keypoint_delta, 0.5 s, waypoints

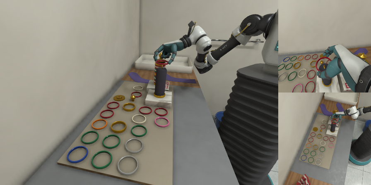R 126 180 736, -43 72 -54, -84 -10 54, 62, tips 16 7 124, 24 82 125, 6 86 125, -10 41 63, -22 39 56. Base. Camera 438, 1 45 89, 100 -2 0

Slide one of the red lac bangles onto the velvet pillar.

R499517498488499508513502492t499504500i500500500m500497500r500500499l500500500 B500500500
